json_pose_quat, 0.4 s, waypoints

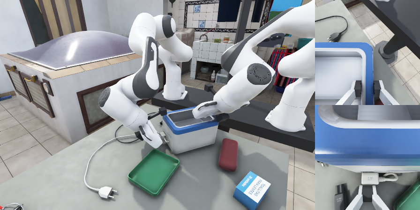R 635 -129 40, -53 39 -75, 60 80 0, 0. L 481 40 119, -36 -48 -80, -80 60 0, 20. Camera 1096 179 475, -74 -49 -46, -55 84 -1
{"right": {"position": [0.635, -0.129, 0.040], "rotation": [0.332, -0.295, -0.889, -0.110], "gripper": 0.000}, "left": {"position": [0.481, 0.040, 0.119], "rotation": [0.285, 0.426, -0.847, 0.141], "gripper": 0.020}}

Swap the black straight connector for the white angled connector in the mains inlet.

{"right": {"position": [0.640, -0.129, 0.042], "rotation": [0.340, -0.289, -0.888, -0.111]}, "left": {"position": [0.484, 0.037, 0.119], "rotation": [0.284, 0.433, -0.843, 0.143], "gripper": 0.056}}
